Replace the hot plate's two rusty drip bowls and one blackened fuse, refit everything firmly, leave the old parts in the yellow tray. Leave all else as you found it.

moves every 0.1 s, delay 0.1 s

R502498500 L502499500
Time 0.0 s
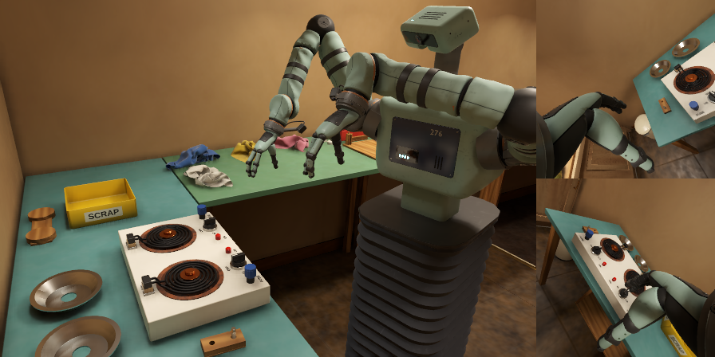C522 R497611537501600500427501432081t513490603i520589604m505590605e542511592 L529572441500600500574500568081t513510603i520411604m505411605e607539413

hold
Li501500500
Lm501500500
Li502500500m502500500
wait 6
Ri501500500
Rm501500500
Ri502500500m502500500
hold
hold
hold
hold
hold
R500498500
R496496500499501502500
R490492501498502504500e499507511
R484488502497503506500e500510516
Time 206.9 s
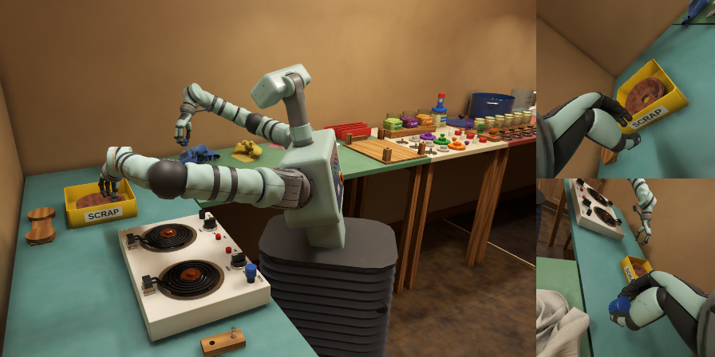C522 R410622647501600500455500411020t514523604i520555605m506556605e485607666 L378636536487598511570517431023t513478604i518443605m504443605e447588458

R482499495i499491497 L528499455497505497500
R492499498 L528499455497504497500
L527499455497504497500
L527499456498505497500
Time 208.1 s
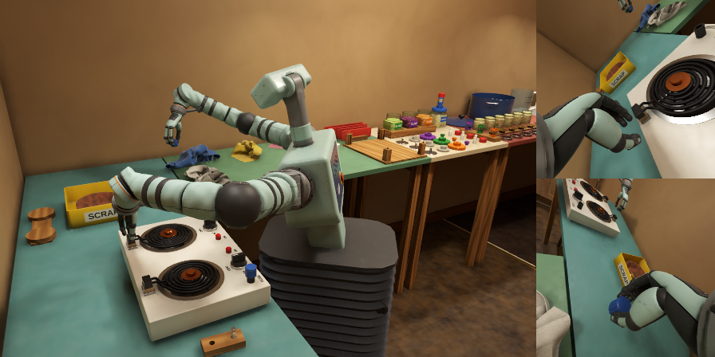C522 R405622646500600500454500411021t512522604i520555605m505556605e480606661 L412636478498600501556502417023t513479604i518443605m504443605e490587426

Rt501515496i499493498m500492497 L511500481499502498500
Rt502518495i498491498m500491497 L506499491
Rt502520493i498490497m500490496
hold
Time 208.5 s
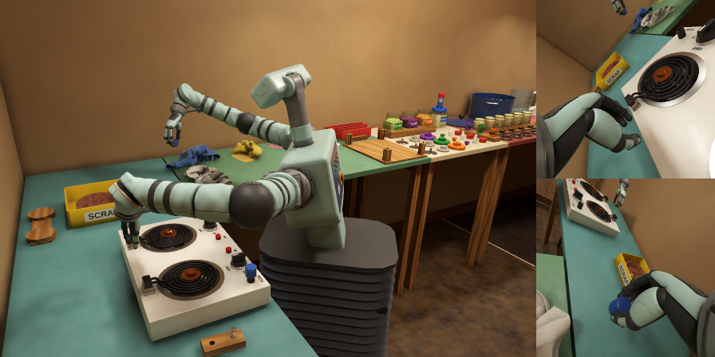C522 R405622646500600500454500411020t513523604i520555605m505556605e480606661 L415636473500600500554500416023t513479604i518443605m504443605e493586425

Rt501518494
hold
hold
Ri499491498m500491497
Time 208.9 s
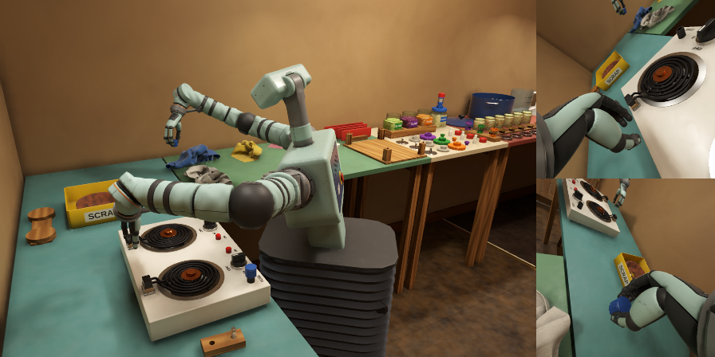C522 R405622646500600500454500411020t512523604i520555605m505556604e480606661 L415636473500600500554500416023t513479604i518443605m504443605e493586425

hold
R501499501t502517495 L501499501
R501499502
R501498501t502514496i498492497m500492497
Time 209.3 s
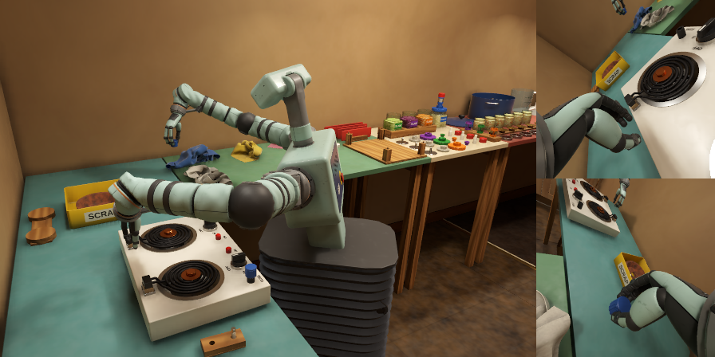C522 R404622646500600500454500411020t512523604i520555606m505556605e480606661 L415636473500600500554500416023t513479604i518443605m504443605e493586425

Rt502513497i498493498
Ri499494498m500493498
B499500501
Rt501515496i499493498 B493502509
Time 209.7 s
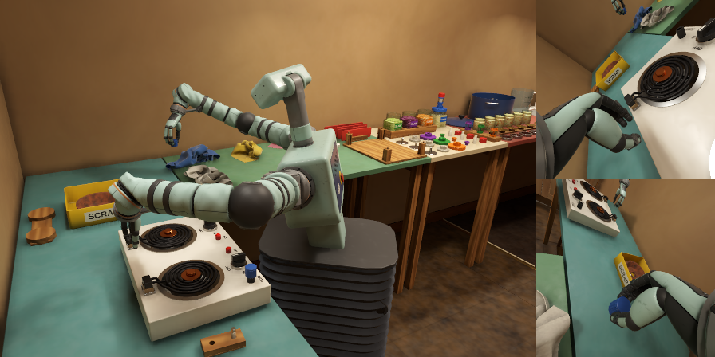C522 R404622646500600500454500411021t512522604i520555605m505556605e479606661 L415636473500600500554500416023t513479604i518443605m504443605e493586425

B480506525
Rt501513496i499494498 B467509541
B457511554
B450512562
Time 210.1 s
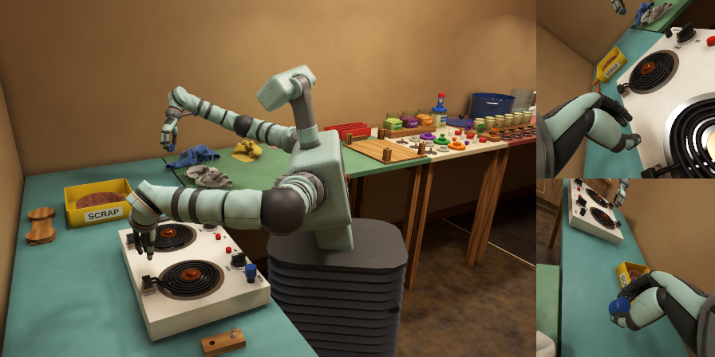C522 R406622623500600500465500406021t512522604i520555605m505556605e480606647 L436636452500600500564500423023t513479604i518443605m504443605e521586413

Rt502515496i499493498m500492497 B448512563
Rt502518494i498491497m500491496 B451512560
Rt502519494m500490496 B458510552
B470508539
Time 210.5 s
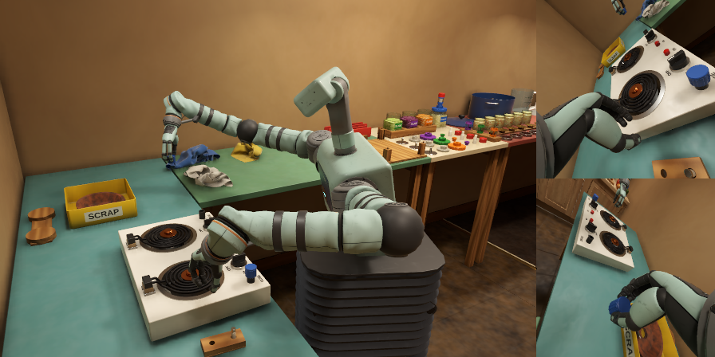C522 R415621590499600500481500402020t512522604i520555605m505556605e481606628 L473636426500600501575501434023t513479604i518443605m504443605e556586404

Rt502520493i499490497 B483505522
hold
hold
hold
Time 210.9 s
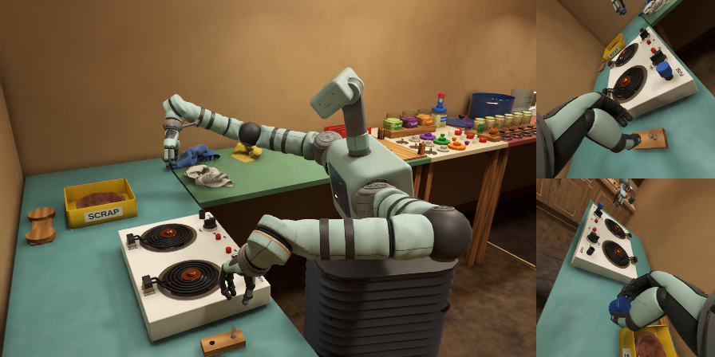C522 R418622579500600500487500401020t512523604i520555605m505556605e483605618 L485636420500600500579500439023t513479604i518443605m504443605e574587400

Rt502518494i498491497
hold
Rt501517496m500491497
Ri499492498
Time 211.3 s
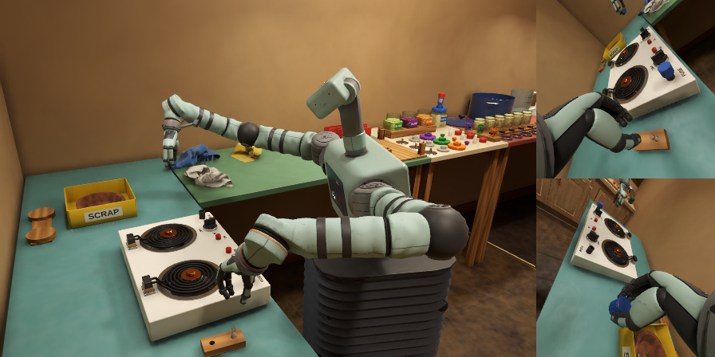C522 R417622580499600500487500401020t512522604i520555605m505556605e483606619 L485636420500600500579500439023t513479604i518443605m504443605e575586401

Rt502517495m500492497
Rt502516495
Rt501514496i499493498m500493497
Rt501513496 L502501501
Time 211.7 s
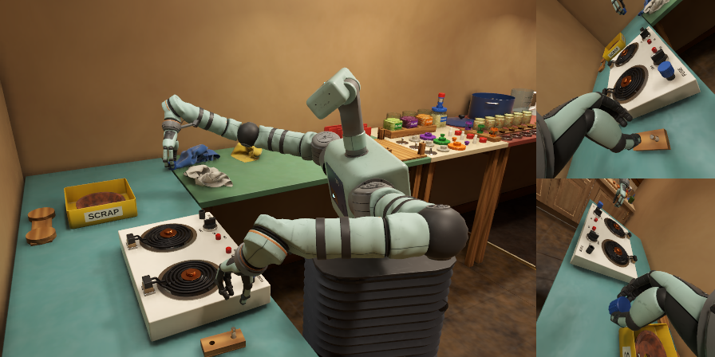C522 R417622580500600500486500401020t512522604i520555605m505556605e483606619 L484636420500600500579500439023t513479604i518443605m504443605e574586401

L501508501
L499518501
Rt502516495 L497529501
Rt502518495i498492498m500491497 L497534501
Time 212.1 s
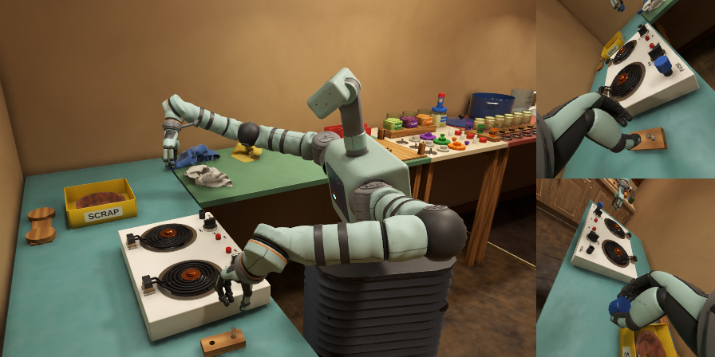C522 R417622580500600500486500401020t512522604i520555605m505556605e483606619 L484645420500600500579500439023t513479604i518443605m504443605e572587400

Rt502519494i498491497 L498530501
L500524501
L501517501
Rt502518494 L501510501
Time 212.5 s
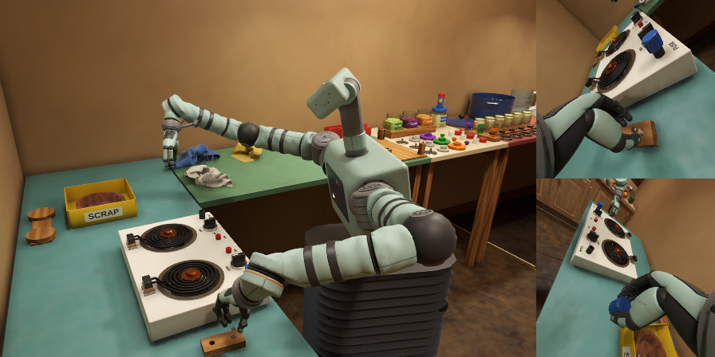C522 R417622580500600500486500401020t512522604i520555605m505556605e483606619 L483657420500600501579500439023t513479604i518443605m504443605e569589399

L501503501
hold
hold
Lt500496500i500504500m500505500
Rt501517495
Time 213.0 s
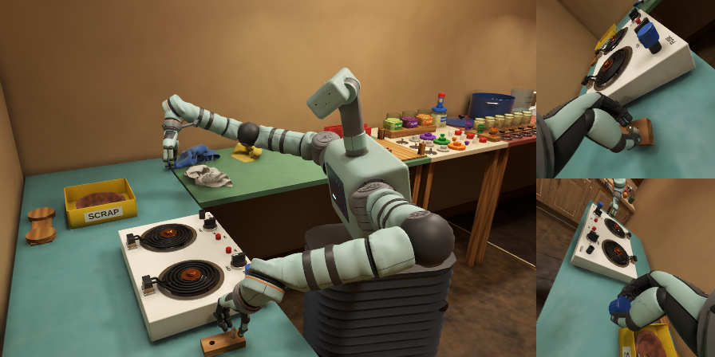C522 R417622580500600500486500401020t512522604i520555605m505556605e483606619 L483658420500600500579500439022t513478604i518444605m504444605e568589399

Lt500496500i500505500m500505500
Lt500496500i500505500m500505500
Ri499492498 Li500505500m500505500
Rt502516496m500492497 Lt500496500i500505500m500505500
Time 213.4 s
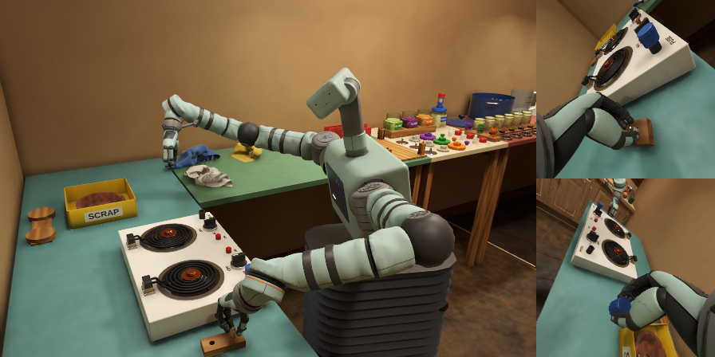C522 R417622580500600500486500401020t512522604i520555605m505556605e483606619 L483658420500600500579500439010t513473604i518450605m504451605e568589399

Lt500496500i500505500m500505500
Lt500496500i500505500m500505500
Rt502515496i499493498 Lt500501500i500506500m500505500
Rt502514496m501493497 Lt500497499i500502499m500501499
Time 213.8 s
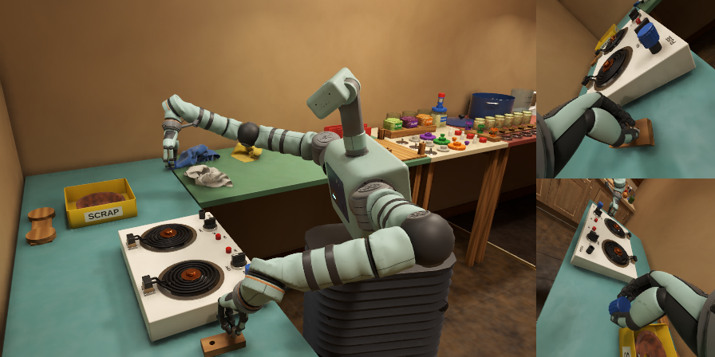C522 R417622580500600500486500401020t512522604i520555605m505556605e483606619 L483658420500600500579500439004t513472605i518454606m503455606e568589399

Rt501513496i499494498 Lt500493498i500503498
Li499502498
Lt500492498m500503499
Rt502518495i498492498m499492497 Li500501499
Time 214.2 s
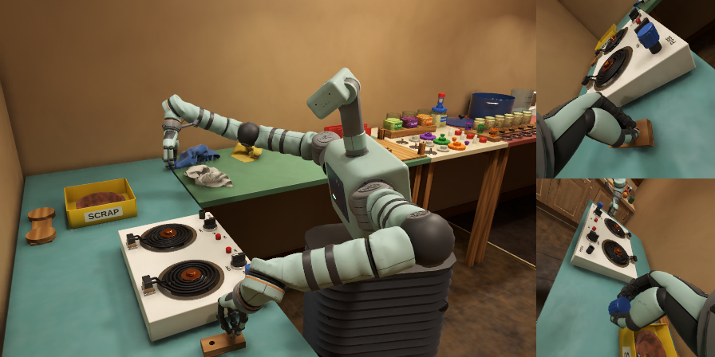C522 R417622580500600500486500401021t512521604i520554605m506556605e483606619 L483658420500600500579500439003t512471604i517457606m503454605e568589399

Rt502520494i498491498m499491497 Lt501494499i500501499
Rt502521493i498491497m499490496
Rt502520494
Rt502519494i499491497
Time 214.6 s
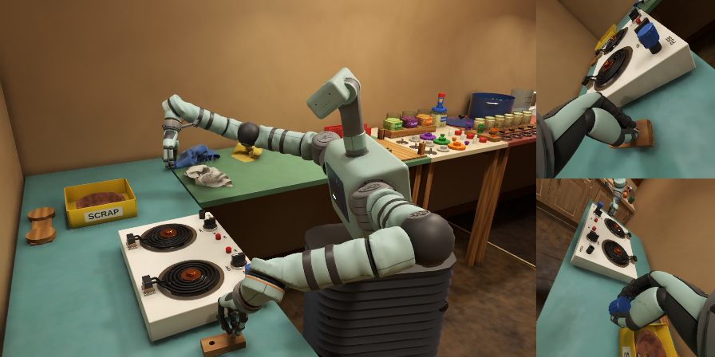C522 R417622580500600500486500401020t512522604i519555605m505556605e483606619 L483658420500600500579500439002t512471605i517457606m503455605e568589399

Rt502518494m500491496
Rt502518495i499492498m500491497 L501496501
Rt502517495 L501489501
Rm500492497 L501481501
